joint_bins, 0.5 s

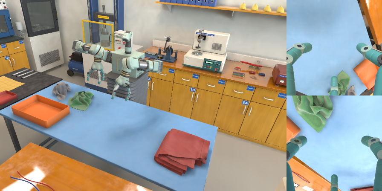R joints 118 18 -91 97 -109 110 112, 485 -28 239, 20 3 -98, -38 93 -5, 123, tips 0 -70 147, 60 35 147, -60 35 147. L joints 116 37 -99 65 -106 102 -7, 646 274 259, 31 -16 -94, 95 -4 32, 103, tips 0 59 146, 51 -30 147, -52 -30 147. Torso joints 247. Base. Camera 1637 906 940, -79 -35 -50, -44 90 5

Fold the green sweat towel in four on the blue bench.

128 128 128 128 128 128 128 222 128 128 128 128 128 128 128 128 128 128 128 128 128 128 128 128 186 128 128 128 128 128 128 128 128 128 128 131 44 128
